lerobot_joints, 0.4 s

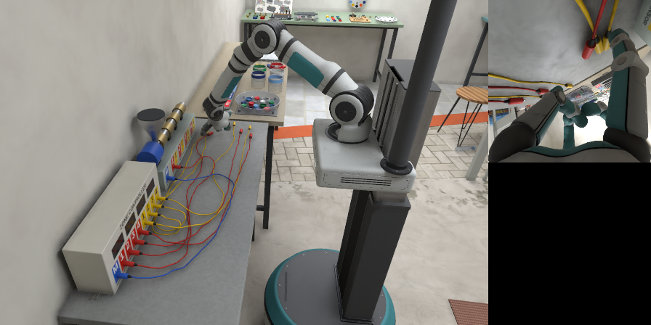R joints 26 55 92 105 -39 -52, 567 -413 50, -1 -67 -74, 0 -74 67, 38, tips 0 28 100, 89 -29 145, 16 21 107, -17 21 107, -19 -6 146. Torso joints 736. Base. Camera 290 1096 872, 9 -82 -56, -99 -11 0
{"j1.pos": 25.6, "j2.pos": 54.7, "j3.pos": 92.4, "j4.pos": 105.0, "j5.pos": -39.1, "j6.pos": -51.6, "grip.pos": 24, "thumb_x.pos": 0.0, "thumb_y.pos": 28.0, "thumb_z.pos": 99.6, "index_x.pos": 89.4, "index_y.pos": -28.9, "index_z.pos": 145.0, "middle_x.pos": 15.6, "middle_y.pos": 21.5, "middle_z.pos": 107.3, "ring_x.pos": -16.7, "ring_y.pos": 20.8, "ring_z.pos": 107.4, "little_x.pos": -18.8, "little_y.pos": -6.0, "little_z.pos": 146.4, "t1.pos": 736.2, "forward.pos": 0.0, "left.pos": 0.0, "turn_left.pos": 0.0}

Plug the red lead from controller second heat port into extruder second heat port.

{"j1.pos": 26.6, "j2.pos": 56.0, "j3.pos": 94.3, "j4.pos": 99.2, "j5.pos": -38.3, "j6.pos": -45.5, "grip.pos": 24, "thumb_x.pos": 0.0, "thumb_y.pos": 27.8, "thumb_z.pos": 100.2, "index_x.pos": 88.8, "index_y.pos": -28.7, "index_z.pos": 145.0, "middle_x.pos": 16.0, "middle_y.pos": 21.4, "middle_z.pos": 107.8, "ring_x.pos": -16.3, "ring_y.pos": 21.5, "ring_z.pos": 107.9, "little_x.pos": -18.8, "little_y.pos": -6.2, "little_z.pos": 146.4, "t1.pos": 736.2, "forward.pos": 0.1, "left.pos": 0.0, "turn_left.pos": 0.0}
